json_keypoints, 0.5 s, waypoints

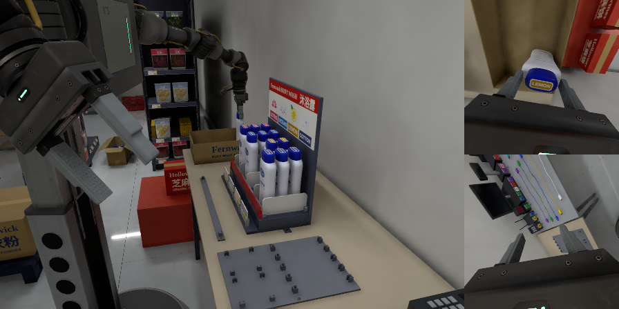R 312 -563 475, 63 -14 -77, -75 16 -64, 70. L 466 733 192, 4 0 -100, -10 99 0, 72. Base. Camera 430 -843 607, -1 93 -38, 100 0 -1
{"right": {"points": [237.2, -546.0, 566.9, 346.2, -570.0, 503.8, 278.5, -555.2, 445.9]}, "left": {"points": [461.3, 732.2, 311.7, 461.3, 778.3, 191.7, 470.6, 686.7, 191.8]}, "base": [0.0, 0.0, 0.000]}

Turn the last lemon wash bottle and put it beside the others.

{"right": {"points": [236.6, -546.4, 566.6, 345.6, -570.4, 503.6, 278.0, -555.6, 445.7]}, "left": {"points": [461.0, 732.0, 308.2, 462.4, 767.9, 188.3, 469.6, 697.2, 188.3]}}
